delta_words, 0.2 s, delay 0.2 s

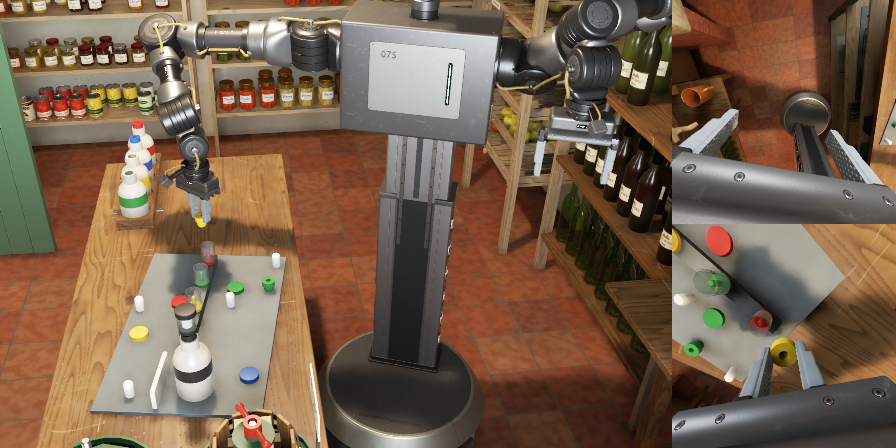R -339 1029 1585, 0 100 0, -80 0 60, 29. L 446 683 1206, 0 100 0, -97 0 24, 110. Base. Camera 1187, 0 55 83, 100 -1 0

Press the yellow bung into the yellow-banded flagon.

R left 63 up 19 away 79 tipaway 0 close 12 L right 0 B500500500
